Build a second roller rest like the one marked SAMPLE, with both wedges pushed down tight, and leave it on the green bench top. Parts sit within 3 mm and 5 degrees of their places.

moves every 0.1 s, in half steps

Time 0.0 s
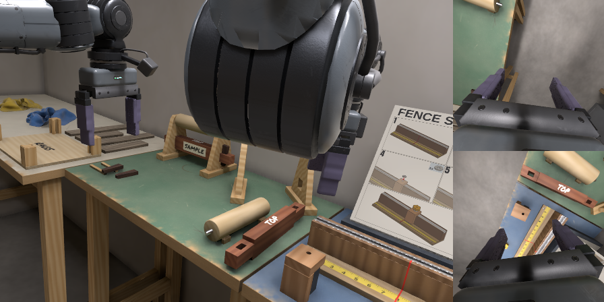C517 R548554390496600504508496600094e510506307 L451550411504600501443503418094e390506343

hold
B502503500
B508510499
B517519498
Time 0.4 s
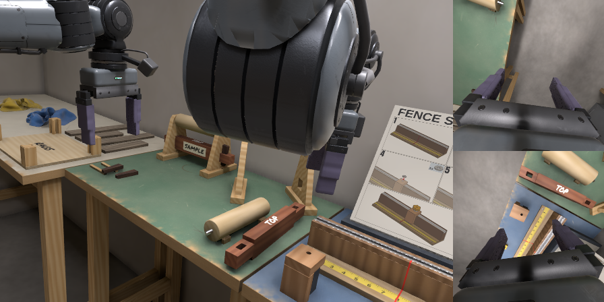C517 R548554391496600504508496600094e509506309 L451551413504600500443503418094e390506345

B525528497
B531536497
B536542497
B539545496
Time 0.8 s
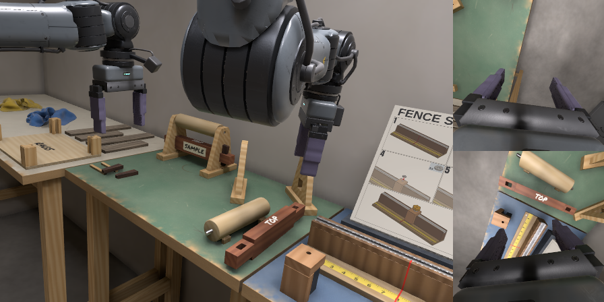C517 R546554410496600505509496600094e507506328 L449551433504600501442503418094e388506366

B541547495
B540546496
B538543496
B534538496
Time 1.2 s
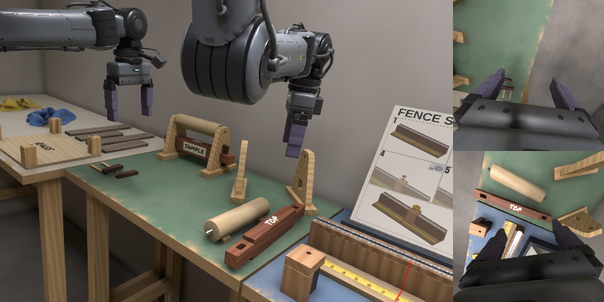C517 R544554439496600505510496599094e503506354 L447550463504600501441503419094e385506393

B528532497
B521524498
B513515499
hold
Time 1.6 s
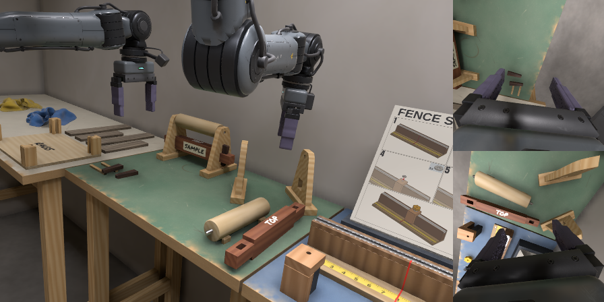C517 R543554451496600505511496599094e502506369 L446550476504600501441503420094e384506409

hold
hold
hold
hold
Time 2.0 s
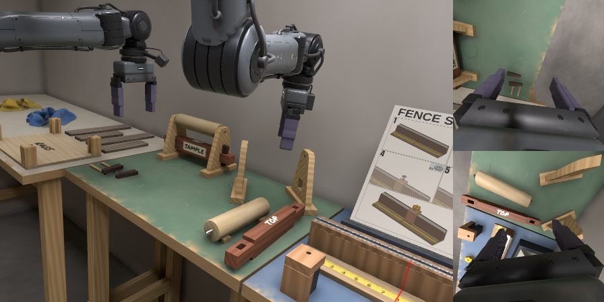C517 R543554450496600505511496599094e502506368 L446550475504600500441503420094e384506408

hold
R503496506507482493460 L510498501504516498460
R505494512513464485500 L522496504510532497500
R507492515518450478500 L532496503514546497500
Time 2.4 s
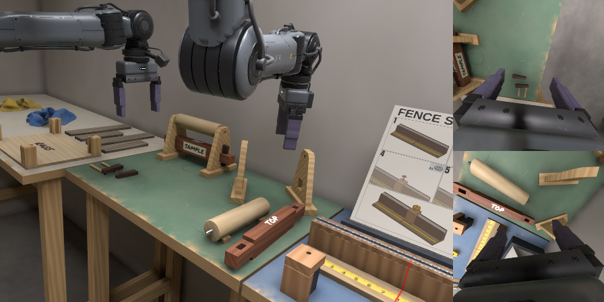C517 R544553452503599511492489599094e501506366 L450550475506600505428507431094e383506409

R508488521522440472500 L537494505516556497500
R510490519522436470500 L541494505518560496500
R510490519517434468500 L543494504520562498500
R510488521515434465500 L543496504520562500500
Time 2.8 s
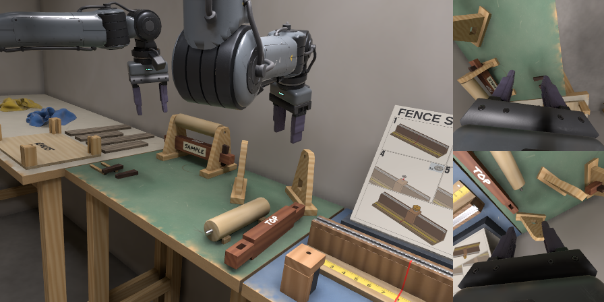C517 R546551457515594530442484580054e500508359 L459549477511598515405515473054e381507414

R510490519513436463500 L543496504520562502500
R510492517509436461500 L542498502520562504500
R510492517507436459500 L541498505521562506500
R511492517504438457500 L540500503519560508500
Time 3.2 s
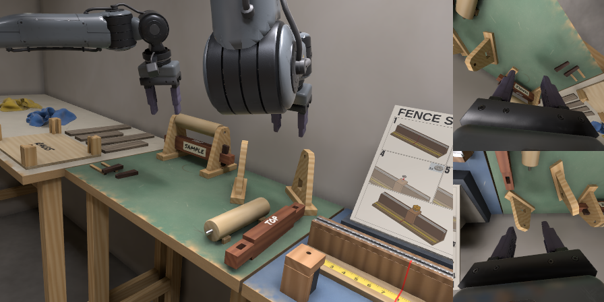C517 R548549461524585546409504541054e510508349 L468548478516596524403511522054e377507426

R511494515500440458500 L542500500519560510500
R511496513498440456500 L542502500521560512500
R511498513496440456500 L540504503521560514500
R511498511494442454500 L540504501521560516500
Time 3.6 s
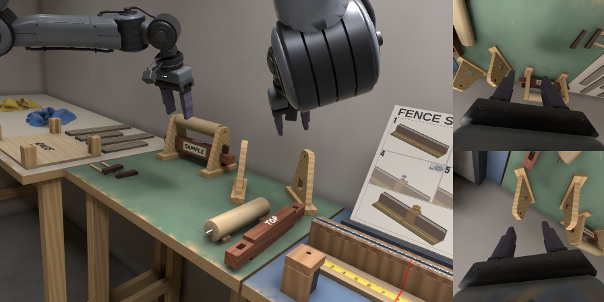C517 R550548464528577557407537497054e527503343 L477549478519593531423494564054e378505442

R513498511494442452500 L542504498520558518500
R513502509492444453500 L540506501520558520500
R513504507490444453500 L540508499520558520500
R513504509488444453500 L538508499518556523500
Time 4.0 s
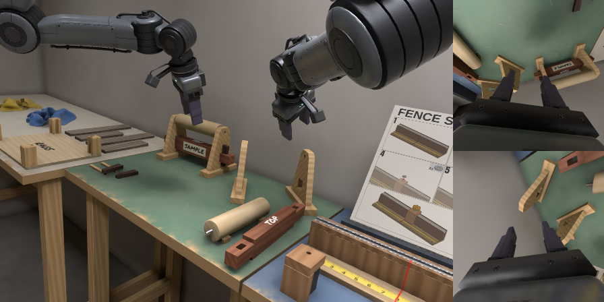C517 R552548465529571564432562462054e541494341 L485550478519591536456475586054e385503457

R515504507486444451500 L540510497518556525500
R514508505486444451500 L540512495518558525500
R514510505486444453500 L538512497518556527500
R514510503484444453500 L538512495516556527500
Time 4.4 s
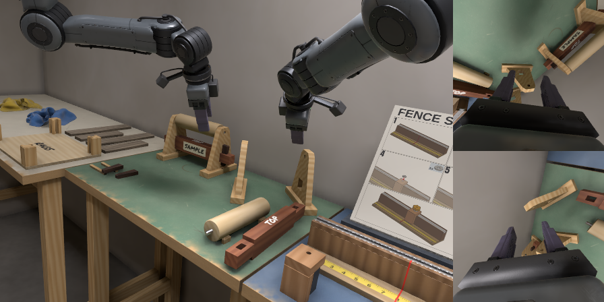C517 R555550467527568569481574435054e550487343 L493553477518589541502458591054e397500466

R516512501482444451500 L542512494515556529500
R516514501482444453500 L538516497515554531500
R518516500482444455500 L538516495515554531500
R520518498480442456500 L538516493513554531500e567484512
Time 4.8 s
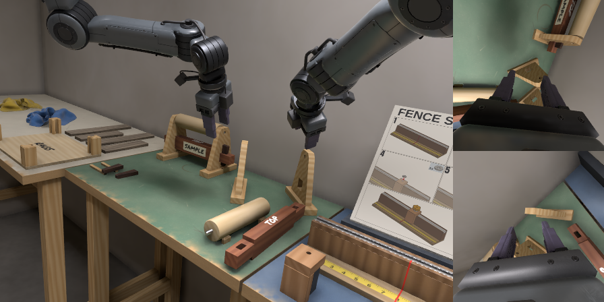C517 R560554467520569570543558431054e557480346 L503556476516588545554455571054e410498470

R518520496480440458500 L538518493513554533500e571482510
R520522494482440459500 L538518493511554533500e569482506
R519526492483438461500 L536520493509554533500
R519528492481438464500 L536522493509554535500
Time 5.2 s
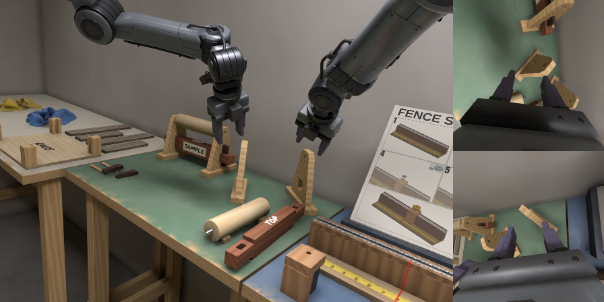C517 R564559466510574567585529456054e562473351 L511561474512588546588469536054e426494472

R521528492481436465500 L536522493509554535500
R521530490483434469500 L535522491507552536500
R521530488486434473500 L533522491505548534500
R517524489488446479500 L525516492502540528500
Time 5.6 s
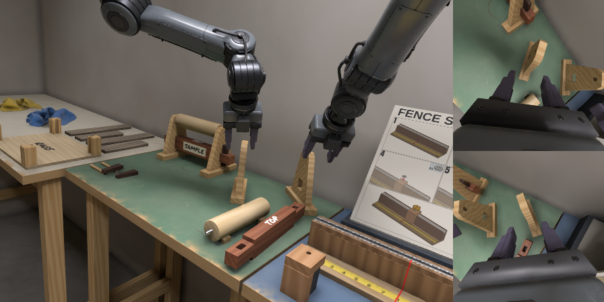C517 R568565464497580561600506496054e564467359 L518565473507588547600491502054e442487470

R513518493491460487500 L518512494502528520500
R506512496495478492500 L508506497501514510500
hold
L500500500
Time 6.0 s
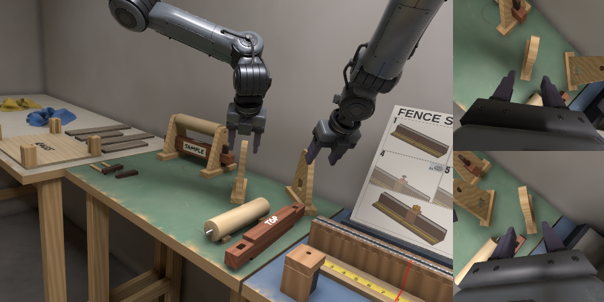C517 R570568463492582556599499515054e564465364 L521567472505588547599501489054e447484468

hold
R500502504 L500504502
R499520514 L501522510
R496538528498500502500 L502540524
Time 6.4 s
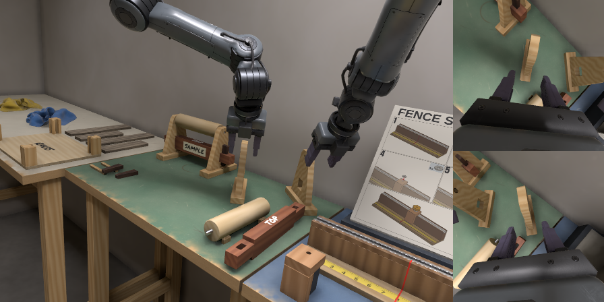C517 R570571465492582556599500515054e562466366 L521570474505588547599500489054e447484469

R493548537 L503552530
R493550539 L505554530500502498500
R495548531 L504550526
R496538526500502500460 L502540522500500500460
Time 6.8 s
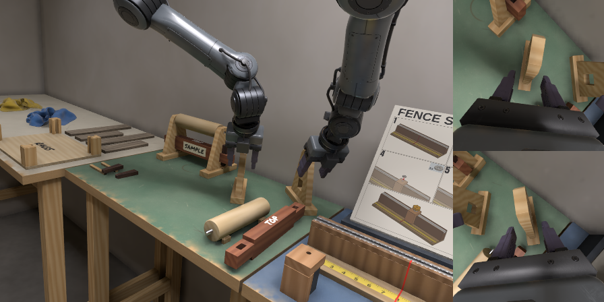C517 R569581473491583556599501515054e551473380 L521582481505588547599500488054e450483467

R499522514500502498460 L501522512500500500460
R500506504500500498460 L500506502500500498460
hold
R500500500500500500460 L500500500
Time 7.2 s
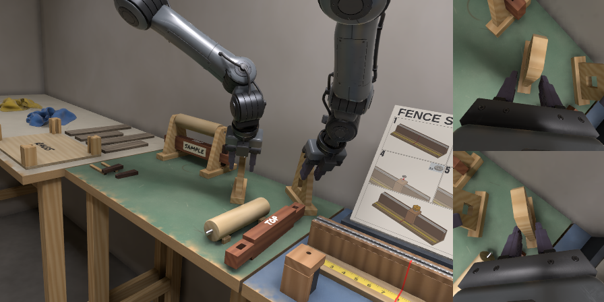C517 R569583474492583556599500514023e546475384 L522583481506588547599499488039e450483466

R500500500500500500470 L500500500500500502460
L500500500500500500469
L500500500500500500500
hold
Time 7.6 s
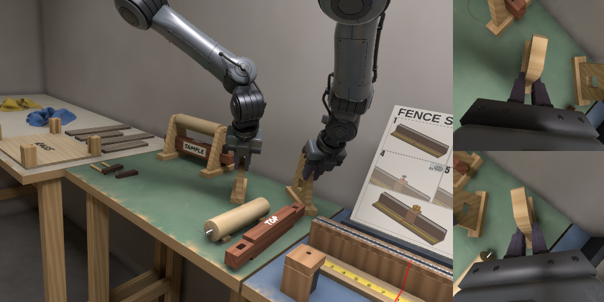C517 R569583474492583556599500514018e546475384 L522583481506588547599500488018e451483466

hold
L500496500500502500500
L502478500500514500500
R500496500 L504454502500526500500
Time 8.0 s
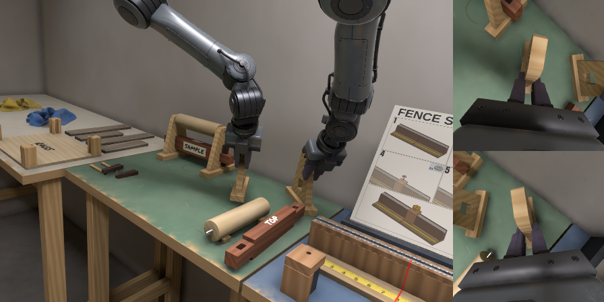C517 R569583473492583556599500514018e546475384 L522582481508588547599500484018e449482469

R500474500 L506432501500538500500
R500446500 L506418499500546500500
R492422495502496500500 L508424503500550500500
R469418487502492502500 L507438507500550500500
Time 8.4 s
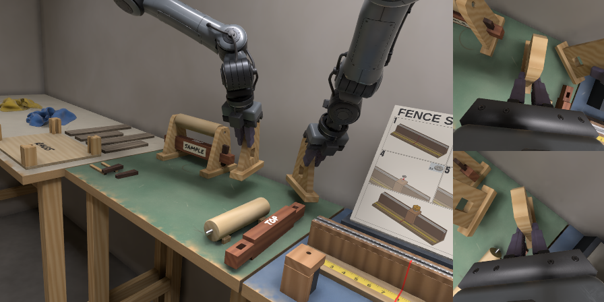C517 R567570472491583556599500516018e556469376 L523564482525588540585500448018e442474484

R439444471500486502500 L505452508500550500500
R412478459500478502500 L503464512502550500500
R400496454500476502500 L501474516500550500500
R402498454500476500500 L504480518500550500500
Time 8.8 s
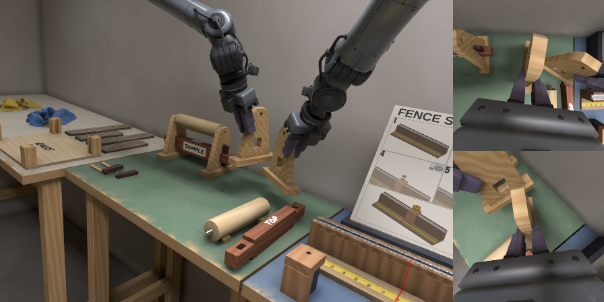C517 R548565463482583553595500531018e564464365 L524557484538588528559500419018e435464495

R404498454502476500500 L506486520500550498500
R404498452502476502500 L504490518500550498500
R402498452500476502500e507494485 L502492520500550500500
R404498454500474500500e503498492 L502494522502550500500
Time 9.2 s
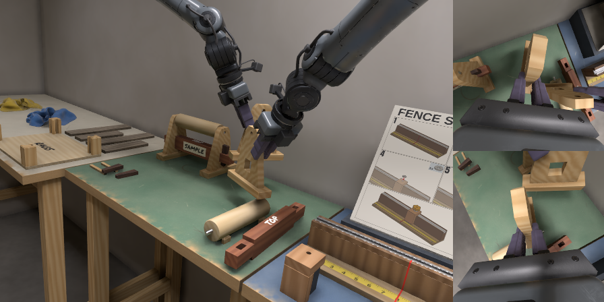C517 R526565453473583549588500548018e565464360 L524555488546588511524500403018e430456501

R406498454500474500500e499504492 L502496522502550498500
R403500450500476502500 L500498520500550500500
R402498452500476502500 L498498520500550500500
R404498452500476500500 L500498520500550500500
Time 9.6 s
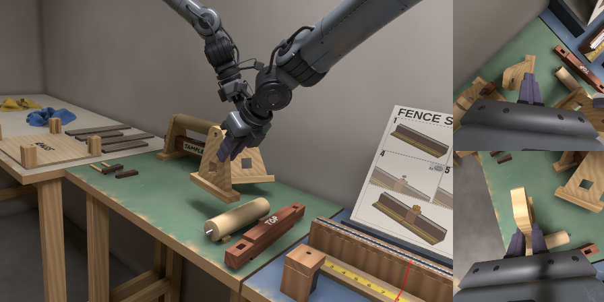C517 R508565443465583544578500562018e565465358 L525554492548588495490500400000e429451503

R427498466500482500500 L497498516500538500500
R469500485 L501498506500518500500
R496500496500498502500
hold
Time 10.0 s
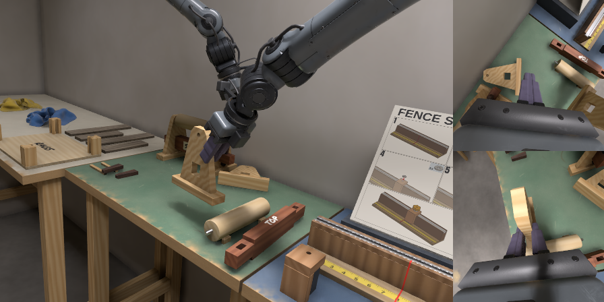C517 R498565438461582541573500568018e564467359 L524554494546588487473500404000e431449503

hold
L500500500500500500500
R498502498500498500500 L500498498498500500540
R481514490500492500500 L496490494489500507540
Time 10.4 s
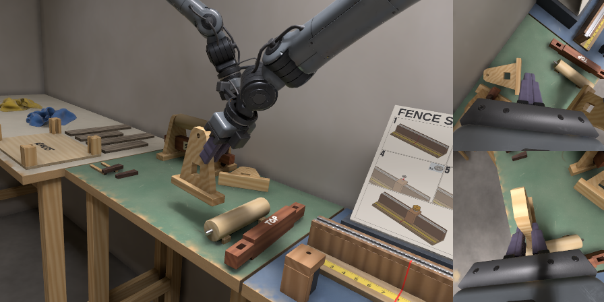C517 R498565438461583540572500569018e564467359 L524554494545588485473498404000e430449503

R462528483500488500500 L491480491479500512540
R452542480500484500500 L491470485469500517540
R454550478500484500500 L488466479462500521540
R471546484502490500500 L488460475458498524540
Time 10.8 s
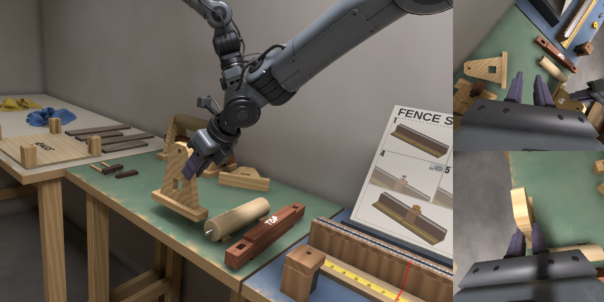C517 R488575433456583536564500577018e560472362 L522547490533587463475471408032e434447503

R489536493 L484460475456498526529
R500522498500498500500 L486458477456500526500
R500510502 L488458477458500524500
R500502500 L488458477458500524500
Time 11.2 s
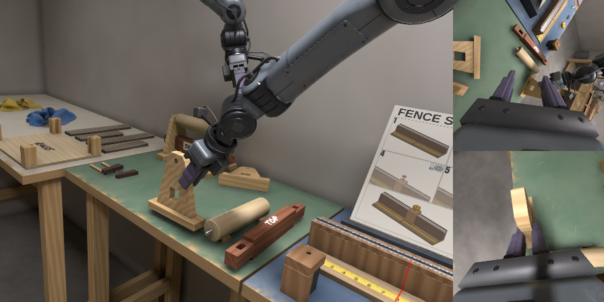C517 R487579433456583535563500578018e557475363 L518538485518575436485438423054e444445498

L486458479460500524500
L492464483467500517500
L493474489475500512500
L495486492487500507500
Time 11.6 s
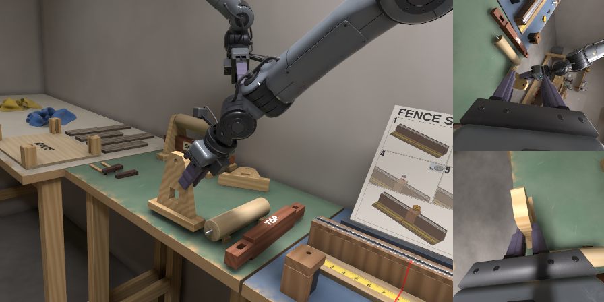C517 R487579433456583535563500578018e557475363 L517531482511561421493421439054e454446491

hold
hold
hold
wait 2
R500506500
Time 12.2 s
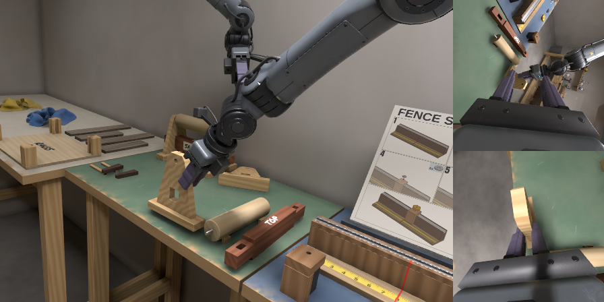C517 R487579433456583535563500578018e557475363 L517531482510560421494421439054e455446490

R500514500
R500516500
R500516500500500500518
hold
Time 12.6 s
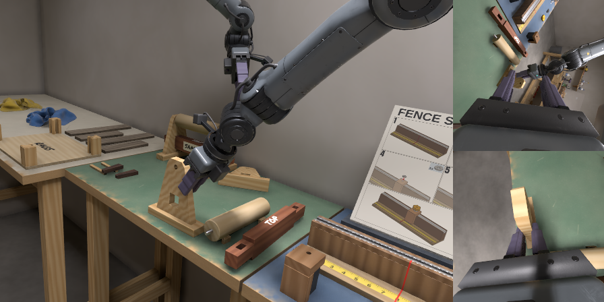C517 R487583433456583535563500578018e556477364 L517531482510560421494421439054e455446490

hold
hold
hold
hold
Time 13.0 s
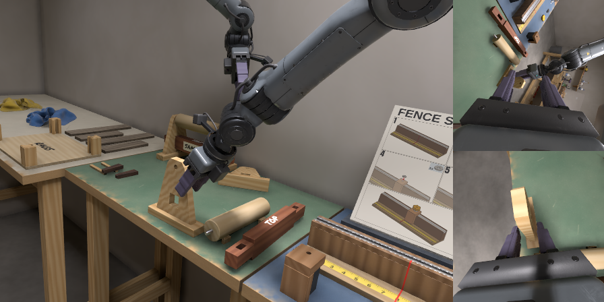C517 R487583433456583535563500578036e556477364 L517531482510560421494421439054e455446490

R502496500 L496502498498500500500
R513476491 L482506496494492503500
R531458483498500498500 L467512491490486505500
R563462491491496491500 L461514489490484505500
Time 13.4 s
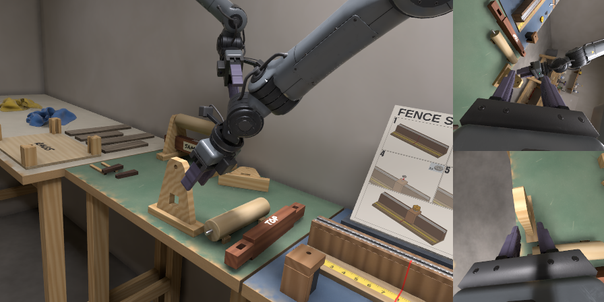C517 R492577430457584534562500578036e559474361 L512533480515556419500418443054e449447494

R591476504485492483500 L463512489490486503500
R604494519480490478500 L478506496494492501500
R609510525476490474506
R611518531474488472500
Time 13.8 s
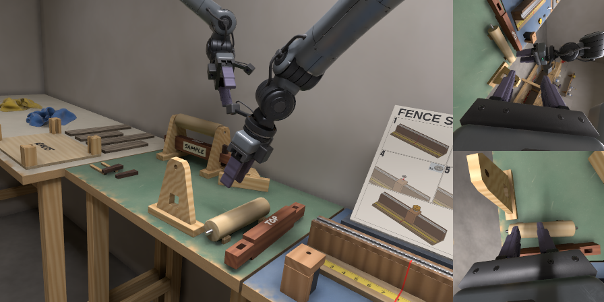C517 R512576434469593520558502582036e562464369 L508534479518554418503416446054e440451498

R609522533476488472500
R607522533476488472500
R603520529476490472500
R585514527480492476500
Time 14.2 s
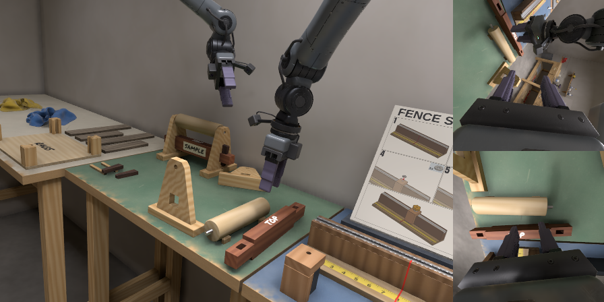C517 R538581442490600498551506586042e554461387 L508534479518554418503416446054e441450498

R562510519487494483500
R533506509493496491500
hold
R500502500
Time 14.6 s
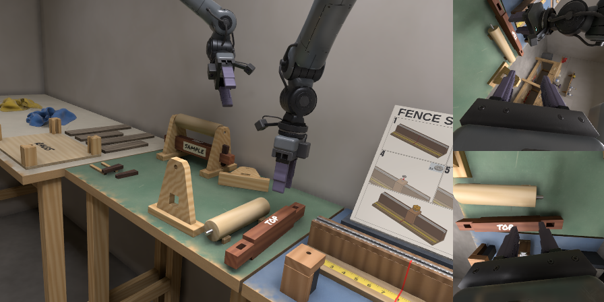C517 R544582444496600493549508587042e548461395 L508534479518554418503416446054e441450498

hold
B501500501
B506501509
B514503525
R499498506500500500500 B524505541
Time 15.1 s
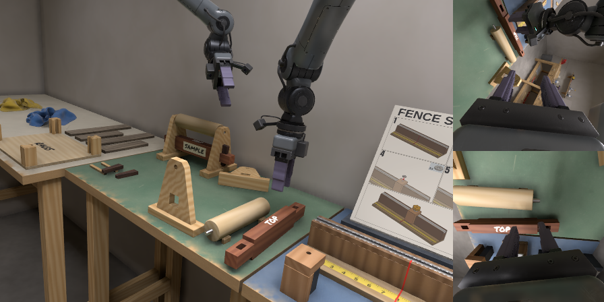C517 R544582447497600493547508588042e549462401 L507534481520554418504416446054e438450501

R499498506 B532507554
B537508562
B538509564
B536509561
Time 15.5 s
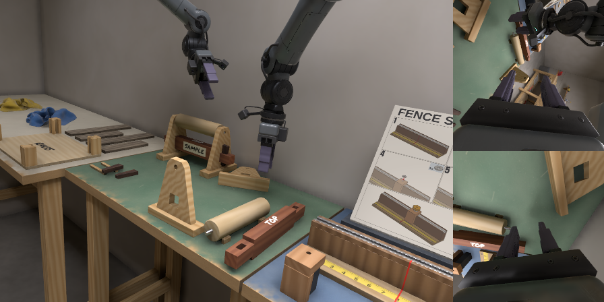C517 R536582481498600493529508595042e551461434 L493534508536554424515416448054e423450512

B531507552
B523505539
B513503523
hold
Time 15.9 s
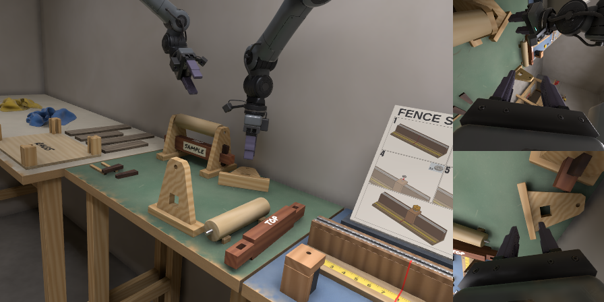C517 R528582503499600492517508598042e548462457 L481534523545554429521416450054e412450519

hold
hold
hold
hold
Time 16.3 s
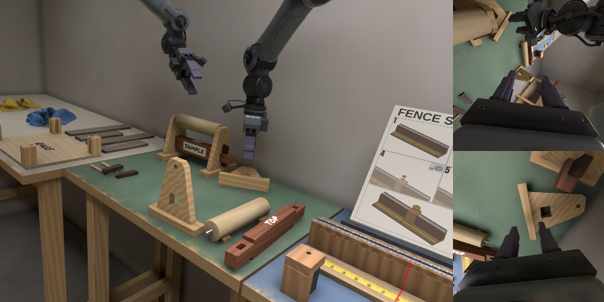C517 R528582502499600492517508598042e548462457 L482534523545554428521416450054e412450518

hold
R498520500
R494540499
R490550497500498500500
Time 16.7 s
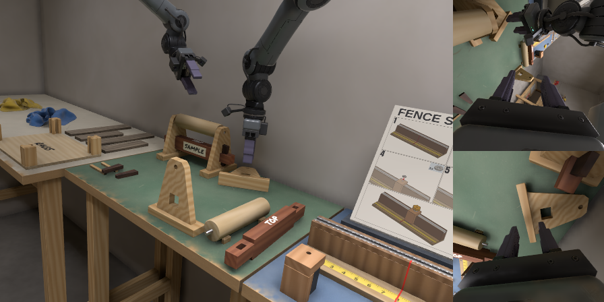C517 R527587502499600492517508598042e544465457 L482534523545554429521416450054e412450519

R494550499
R496544498
R498536498
R500528498
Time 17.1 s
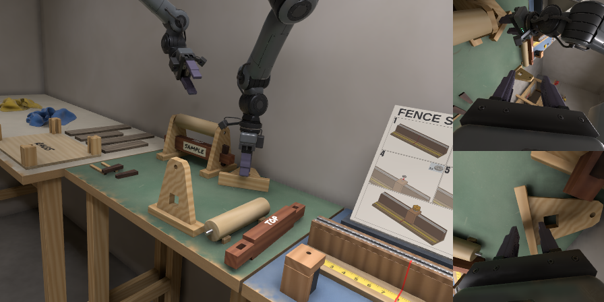C517 R526596501499600492516508598042e535472456 L481534523545554429521416450054e412450519

R500524498
hold
R500504500
hold
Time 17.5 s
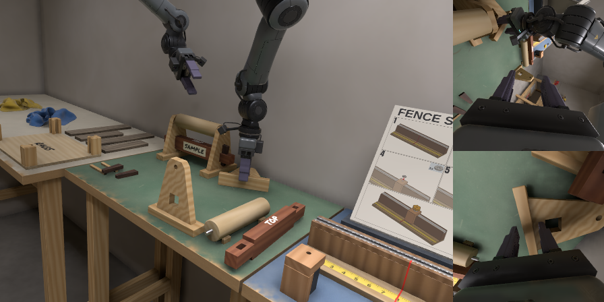C517 R526599501499600492516508598042e530475455 L481534523545554429521416450054e412450519

R500500500500500500460
R498500500500500500460
R500500500500500500460
R500500500
hold
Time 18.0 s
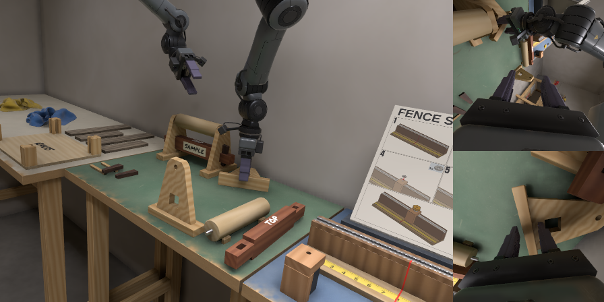C517 R526599501499600492516508598032e530475455 L481534523545554429521416450054e412450519

R500500500500500500468
hold
hold
R500500498
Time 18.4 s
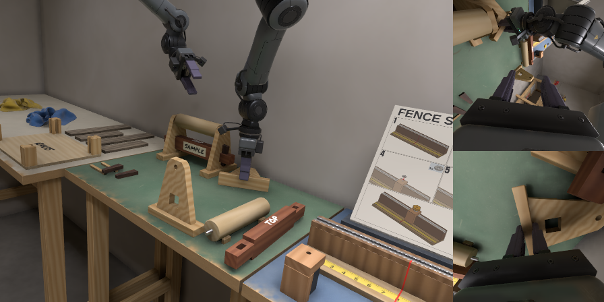C517 R526599501499600492516508598019e530475455 L481534523545554429521416450054e412450519

R503496488
R506488475
R508480471
R503474470502498500500
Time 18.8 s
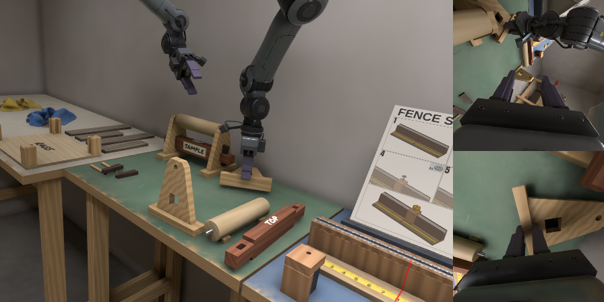C517 R527597496499600493516507598019e540472454 L482534523545554429521416450054e412450519

R497458470508496501500
R493442470512496503500
R492434473512496505500
R484434473512496505500
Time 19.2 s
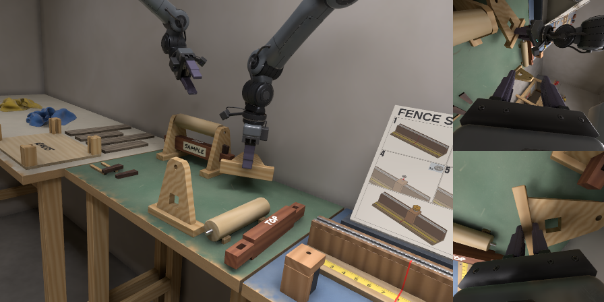C517 R526584489498600502513499599019e559462449 L482534523545554429521416450054e412450519

R478434476517496507500
R472436480521494506500
R465440489523492506500
R454442498525492508500
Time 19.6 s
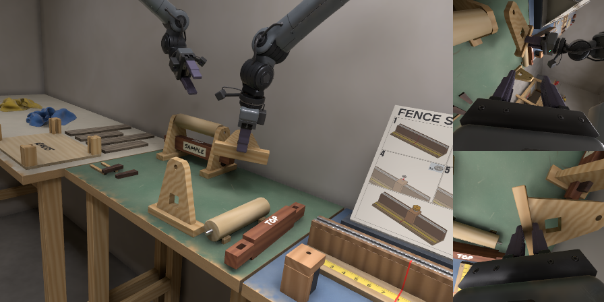C517 R521571486493599515509485598019e572454442 L482534523545554429521416450054e412450519

R445448509529492508500
R441454513531492507500
R437456515531492509500
R439456515529490510500
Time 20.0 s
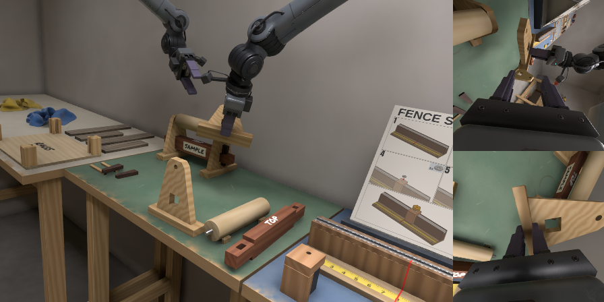C517 R506559489485591539504462592019e576452439 L481534523545554429521416450054e412450519

R449462514527492506500
R461470511520494504500
R474482506512496505500
R488492505506498503500
